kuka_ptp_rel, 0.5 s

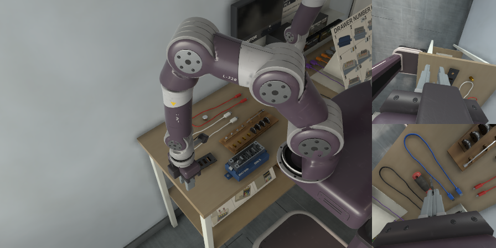R joints 3 32 42 87 -3 19 29, 424 -214 114, -1 -2 -100, 49 87 -2, 3. L joints 38 34 26 113 0 6 52, 307 382 130, 1 1 -100, 100 0 1, 22. Torso joints 816. Base. Camera -156 618 940, 60 -34 -73, -59 -80 -11

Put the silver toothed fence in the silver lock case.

R: PTP_REL {A1 -22.68, A2 -1.09, A3 -0.09, A4 1.30, A5 0.13, A6 0.20, A7 46.50}
R: GRIP(0.2)
